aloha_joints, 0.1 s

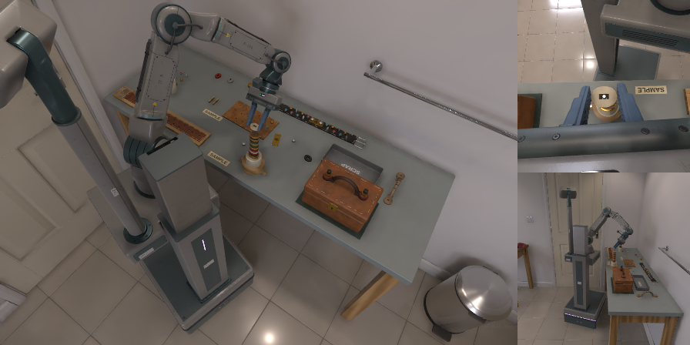R joints 60 32 -50 104 0 84 -41, -46 -353 250, -21 58 -78, 94 33 -1, 34. Torso joints 528. Base. Camera -650 170 1118, 42 -38 -82, -64 -77 3
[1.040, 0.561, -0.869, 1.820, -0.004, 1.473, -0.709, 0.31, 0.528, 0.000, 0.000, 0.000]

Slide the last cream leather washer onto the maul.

[1.048, 0.579, -0.859, 1.835, 0.008, 1.444, -0.708, 0.22, 0.527, 0.000, 0.000, 0.000]
